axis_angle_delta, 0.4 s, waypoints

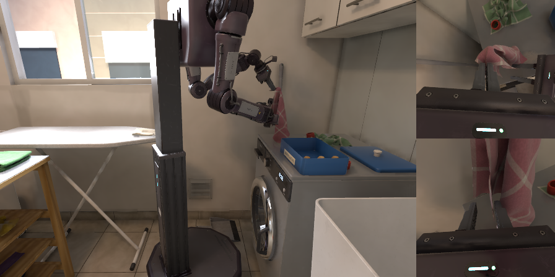R 516 79 107, 69 59 -42, 65 -76 0, 32. L 540 108 301, 61 -11 -79, -66 -63 -42, 2. Base. Camera -332 -915 407, 39 87 -30, 91 -41 0

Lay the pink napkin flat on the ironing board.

right position: 0.0 0.0 0.0; gripper: 0.0
left position: 0.0 0.0 0.0; gripper: 0.4
base: 0.0 0.0 0.0
